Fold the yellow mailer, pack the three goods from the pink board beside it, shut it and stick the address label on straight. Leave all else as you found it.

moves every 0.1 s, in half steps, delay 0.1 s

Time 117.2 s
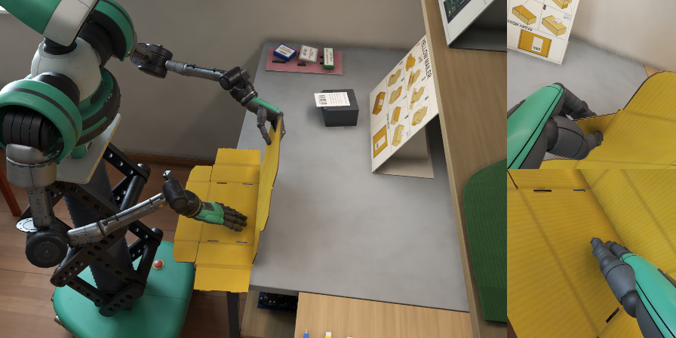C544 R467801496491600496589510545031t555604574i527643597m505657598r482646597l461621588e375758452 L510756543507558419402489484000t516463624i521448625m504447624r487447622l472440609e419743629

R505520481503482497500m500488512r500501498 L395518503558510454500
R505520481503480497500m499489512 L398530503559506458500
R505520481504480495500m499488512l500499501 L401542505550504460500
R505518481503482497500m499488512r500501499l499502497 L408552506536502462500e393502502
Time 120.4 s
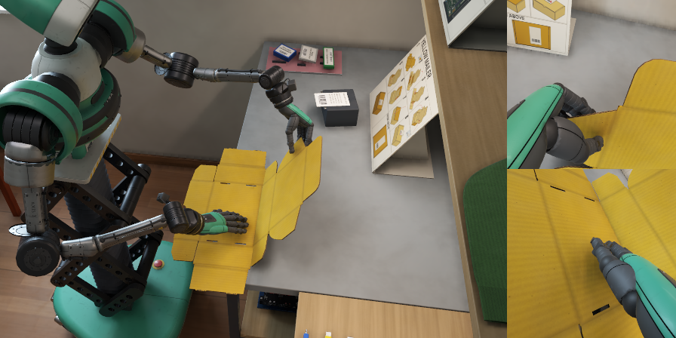C544 R471804491503600502578496563030t555604574i527643597m503653602r483643600l461621588e374754443 L531763539486572433409464480016t514470624i521440625m504439624r488441621l472433609e443739609

L509492543495496496500t501517500i500481500m500483501r500481500l500485500
Rr499502497 L507488565495496493500t501518500i500480500m500482500r500480500l501484500
Rr499503496 L505486571498496493500t500517500i500481500m500481500r500485501l501485498
Rm505487512 L496488569503498493500t500510500r500488500l501493498
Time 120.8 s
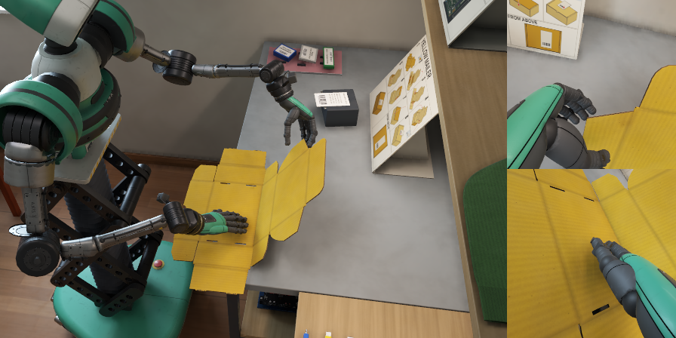C544 R471803491503600502578496562030t555604574i527643597m504653602r483643600l461621588e374754443 L533761548489571431409465478060t515492625i521416626m504417626r488417622l472412610e441739612

Rr499503495 L486488568509500492500t500504500l500496499
Rr499503495 L483492553508500493500
Rr499503494l500499501 L489496527
Rl500502497 L497500507
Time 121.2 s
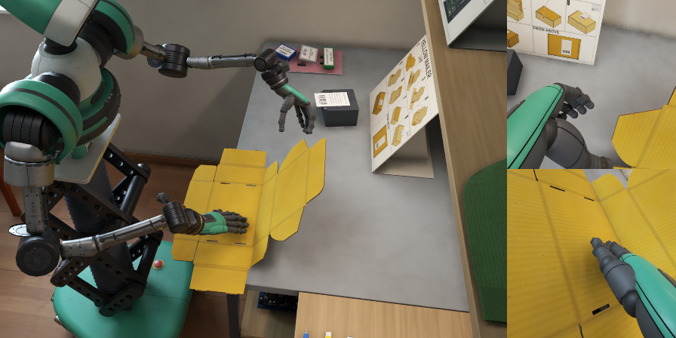C544 R471804491503600502578496562030t555604574i527643597m504653602r482644600l461621588e374754443 L531759560493574434407471476075t515499625i521408625m504408625r487408622l473409608e436738621

Rr500503497
hold
L496500499504504498500
L474498500516520480500
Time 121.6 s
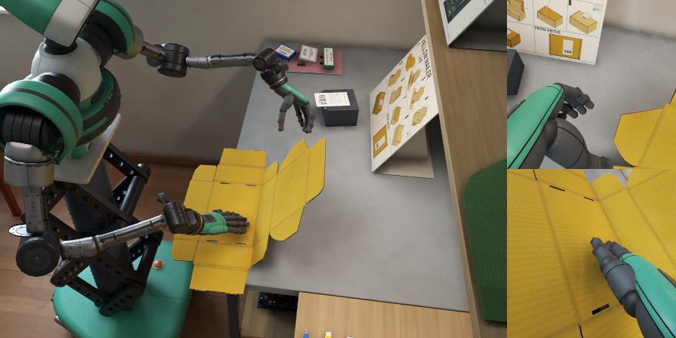C544 R471804491503600502578496562030t555604574i527643597m505653602r482646597l461621588e374754443 L531760561493575434407471477075t515499625i521408625m504408625r487408622l473408608e435739622

Rl499502497 L450498498530540463500
Rr500499500 L436500497536552455500
L435504494535558459500
Rr500499501 L439508492533560468500
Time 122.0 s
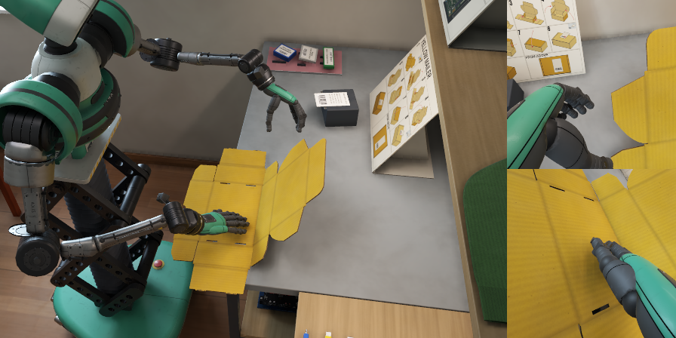C544 R471804491503600502578496562030t555604574i527643597m505653602r482645597l461620588e374754443 L521760561498587451400498500075t515499625i521408625m504408625r488408622l473408608e429738629

R494510501 L440510488530562478500
R493498502 L442516474531566484500
R493484502 L440522460533568491500
R494472501 L440528447533572494500
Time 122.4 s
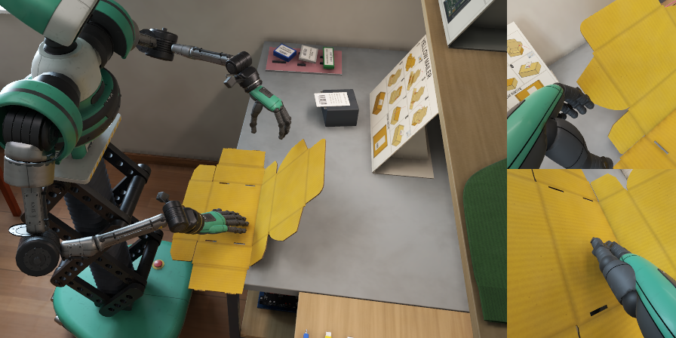C544 R470802491502600502578497562028t555604574i527643597m506651605r482645597l461620588e374754443 L508763558496596473411509544075t515499625i521408625m504408625r488408622l473408608e424733637

R497462500497496507500m501491508 L441530442529574495500
R497450503498494506500m500495503 L445532441521578496500
R497442507501488506500m497506495 L445532443512582497500
R492438509503482503500m497509492 L447534442508590499500
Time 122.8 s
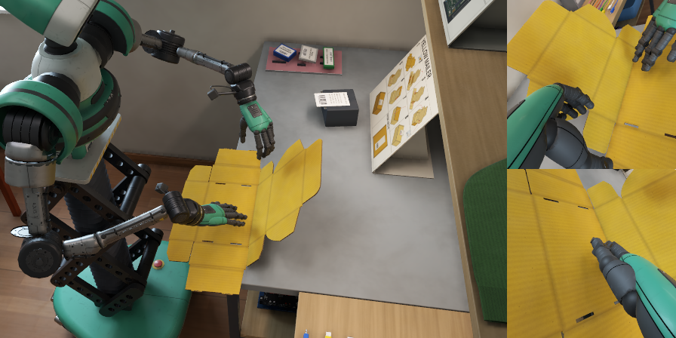C544 R469794491499600501576501565023t555604574i527643597m508640614r482645598l461620588e376753441 L496770548492600495446500584075t515499625i521408625m504408625r488408622l473408608e430733633

R488432511504476498500m497510491 L450536441506592499500
R484426513508470493500m498507493 L459542449504580498500
R483420515510466490500e512486479 L469552462503562500500
R481414518513462487500e512486482 L482578481502534501500
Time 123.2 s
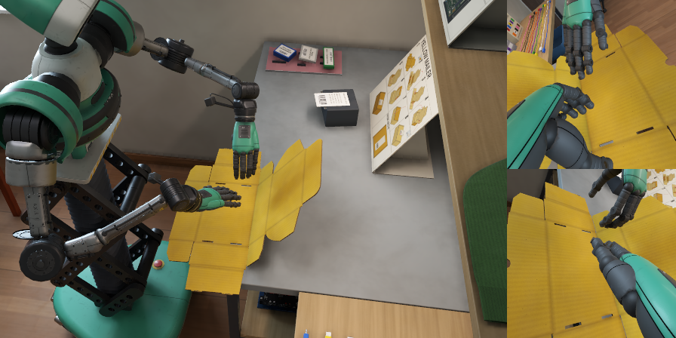C544 R467780494501600504563496577029t555604574i527643597m504652603r482645598l461620588e379751437 L487777538493600503502497600075t515499625i521408625m504408625r488408622l473408608e437735624

R479416519513460487500e514488483 L494596495500514500500
R484446513509472492500 L497588503
R493478505 L499562502
L500536500
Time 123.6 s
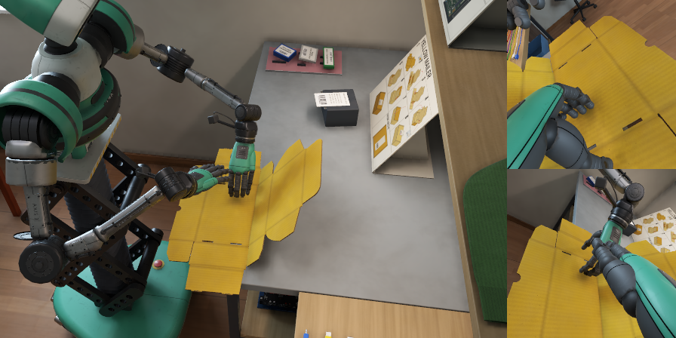C544 R464767497507599512544486589030t555604574i527643597m504653602r482645597l461621588e382748433 L485794536493600504513497599075t515499625i521408625m504408625r488408622l473408608e437739618

L500528503
hold
R504502501500500500500 L501524506m499496502
Lm499496503
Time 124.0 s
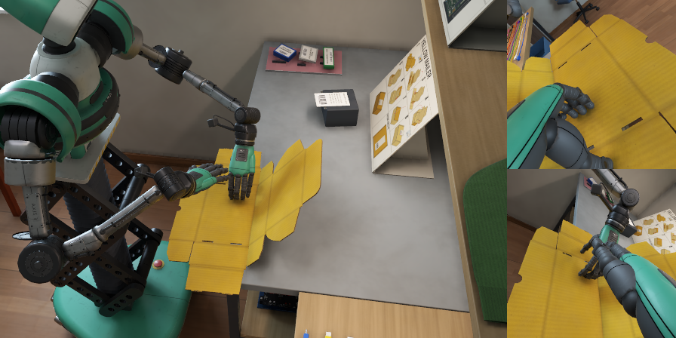C544 R463766497507599512544486589030t555604574i527643597m504653602r482645597l461621588e382748433 L485796536494600501513500599074t515499625i521408625m505411623r488408622l473408608e436741617

R503502500 Lm498495503
hold
Rt504498501l500499500 Lm498494504
Rt524479509i498496503m500497502r500499501 Lt500499500i499499500m498493504
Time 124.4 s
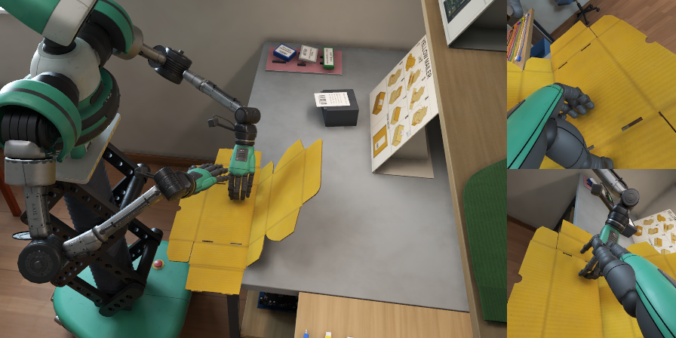C544 R463767497507599512544486589030t555604574i527643597m504653602r482645597l461621588e382748433 L485796536494600500513500599074t515499625i521409625m505411624r488408622l473408608e436741617

Rt529447525i496493506m500493503r502498501l502501499
Rt509415537i495491507m500483505r504492505l504504496 Lm497491504
Rt465399531i497490506m500483503r504492504l507505495
Rt436413511m500490501r503490504l506505494 Li501500500m497490503
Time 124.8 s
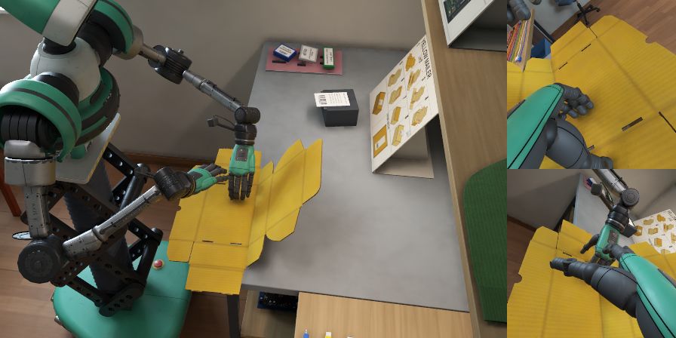C544 R463767497507599512544486589084t580538607i522635604m504639608r485639601l464621589e382748433 L485795536494600500513501599073t515498625i520408625m505411625r488408622l473408608e436741618

Rt447445494i499497502m500494500 Lm497489503
Rt469473489
Rt488489493l501502498 Lm497488503
Rt495496496
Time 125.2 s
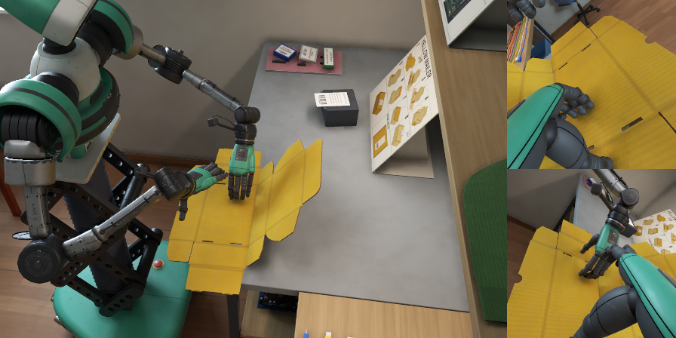C544 R463767497507599512544486589096t519465610i521630607m504630608r487631604l469623586e382748433 L485795536494600500513501599073t515498625i521408625m504411625r488408622l473408608e436741618

Rt499499497 Lm496487502
R502502501503496497500t499504503i500496504m500496504r500496504l502496505
R490508510508480486500t499510507i500490508m500491508r500490508l503490510 L502524504505498504500m496486502
R476514517514464476500t499512509i500487510m500488510r500488510l502489511 L503524505502498504500
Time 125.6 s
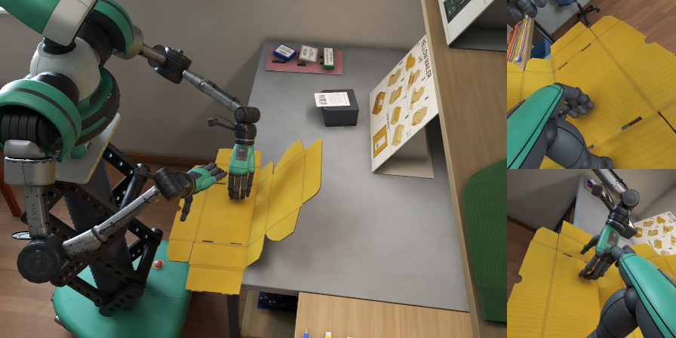C544 R463767498509599513541484590096t515466609i521628609m504628611r487629606l470622587e381748433 L485795536494600500513501599074t515498625i521408625m504410625r488408622l473408608e436741618

R465522521518460468500t500510507i500487509m500487509r500487509l501490509 L507522503
R460526521519462467500i500488508m500487508r500488508l500490508 L509522502506498502500m497487501
R457532525521468468500t500504502i500488507m500487506r500488507l500490507 L512524502t499501500
R456534526521472468500t500504502i500488506m500488504r500488505l500490506 L514524501t498498500i500501500m500495500
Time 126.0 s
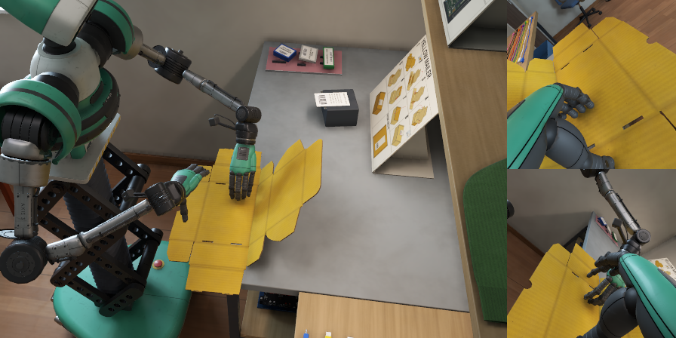C544 R455770503525592529511467594096t515478617i521612621m504612622r487613618l472608600e371747432 L486795536494600498512503599077t518498625i521408625m503404626r488408622l473408608e436741618

R455538528523478468500t500505503i500488504m500489502r500488502l501491505 L516524503t497493500i500503500m501502499
R453540529526484467500t500507505i500489502m500490501r500489501 L516522503t496486500i499507500m501506499
R449546531529488467500t500508504i500490500m500488500r500488500l500497502 L516522503t494481500i499508500m500509500
R443550536531492468500t500510504i500490500m500488500r500488500 L515522504t494485500i500505500
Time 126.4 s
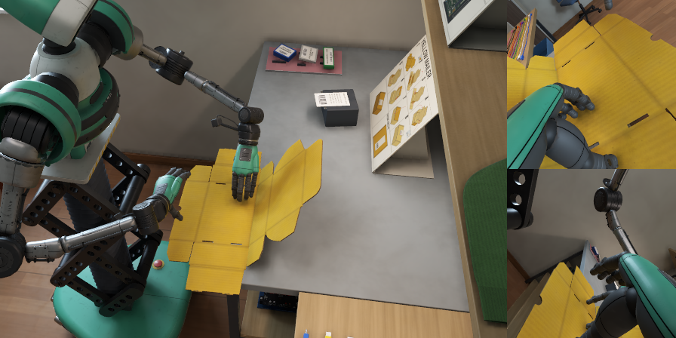C544 R446777509539578548489452587096t515484621i521596626m504597625r487598622l473598605e357747437 L488795535493600500512501599074t522497624i521413625m505402624r488408622l473408608e437741616

R436556541533494465500t500512502i500497499m500495500r500496500l500498501 Lt493491500i500499500m499508501
R440552539531496468500t500511501i500496500m500496500r500496500l500493503 L506522505t493497500i500496500
R464534525519498479500t500512500r500498500l500497501 Lt494501500i500496500m498505501
Rt500501500m500499500l500496502 Lt494502500i500497500
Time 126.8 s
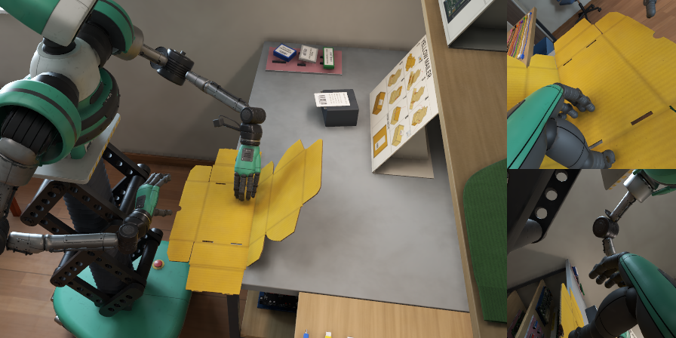C544 R434786518553555564474438574075t515499624i521589625m504588625r487589622l472594608e343747449 L489795535493600500512501599068t521492624i521413625m506405624r488408622l473408608e438740615

Rt500509501i500493500m500497500l500497501 Lt494503500i500497500
Rt500503500i500499500m499500500 L505522507t494503500
Lt494503500m499503501
Rt500501499m500501500 Lt494503500
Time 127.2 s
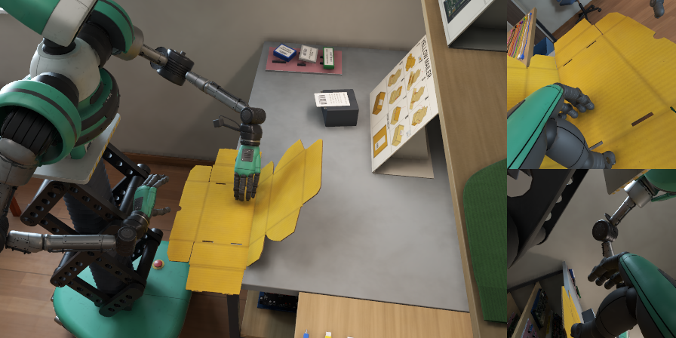C544 R433787518553554565473438574066t515505625i521586626m504587625r487588622l472590609e342748452 L489795535493600500512501599070t521493624i521410626m505406624r488408622l473408608e438740615

Rt500507500i500496500m500498500 Li500499500
R507502501t500501500i500501500m500501500 Lt494504500
Rm500501500
Rm500501500
hold
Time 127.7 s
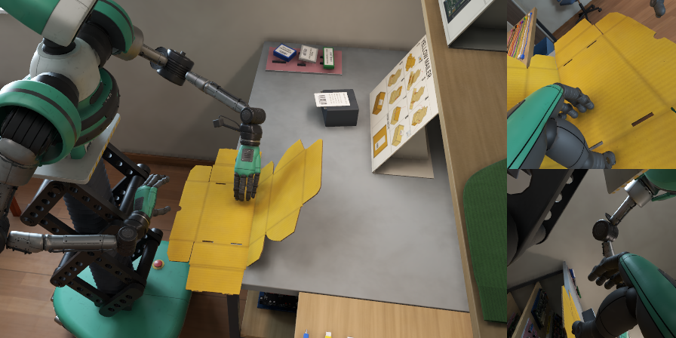C544 R434787518553554565473438574064t515508625i521587626m504587625r487588622l472590609e342748451 L489795535493600500512501599071t521493624i521409626m506406624r488408622l473408608e438740615

hold
R504514524 L488512508503498503500
R503526544 L472500509504498501500
R503532557499498502500 L461490507507498501500
R501530552 L461480504507500501500t499502500i500499500
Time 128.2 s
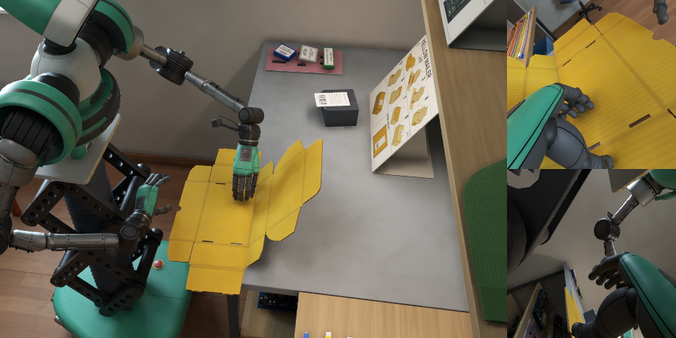C544 R434790523553554565473438574066t515507624i521588626m504587625r487588622l472590609e343749454 L487795535493600501511500599074t516497624i521409626m504406624r488408622l473408608e437741617

R509518533 L473482502
R521506509 Lt500501500
R529502495
R529500495 L501500498
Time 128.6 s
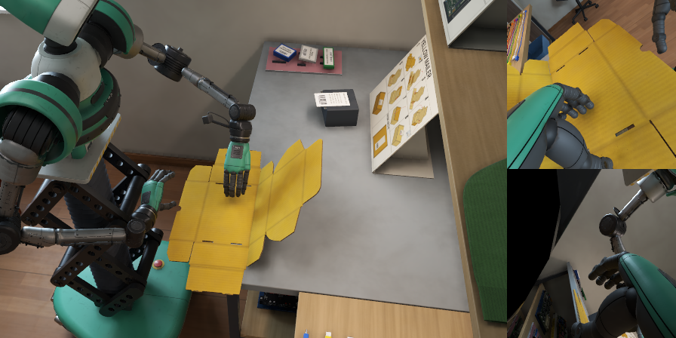C544 R436794530552555565472438574066t515507624i521588626m504587625r487588622l472590609e347753458 L482793536493600504511497599075t515498624i521408626m504409625r488408622l473408608e435740620

R528500497
R527500498 L500500500
R518500499 L508500499
R504500498 L517502498
